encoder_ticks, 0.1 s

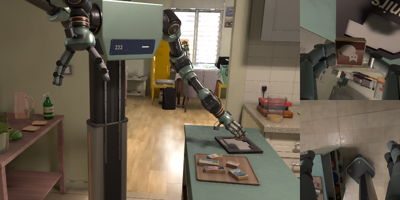R joints -1 114 135 -93 65 4, 417 -374 473, 31 -12 -94, -67 -73 -13, 126, tips 0 -75 146, 12 74 147, -12 74 147. L joints -37 39 99 -19 -49 26, 304 555 89, 42 56 -71, -90 33 -28, 47, tips 0 33 145, 12 -32 146, -12 -32 146. Torso joints 921. Base. Camera 1240 -736 619, -78 58 -23, 59 80 3
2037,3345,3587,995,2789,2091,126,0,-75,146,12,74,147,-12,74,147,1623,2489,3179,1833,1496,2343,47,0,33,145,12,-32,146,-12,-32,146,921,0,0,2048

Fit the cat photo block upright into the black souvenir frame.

2036,3348,3587,996,2786,2091,126,0,-75,146,12,74,147,-12,74,147,1593,2593,3161,2015,1518,2271,32,0,21,142,12,-23,145,-12,-23,145,921,0,0,2048
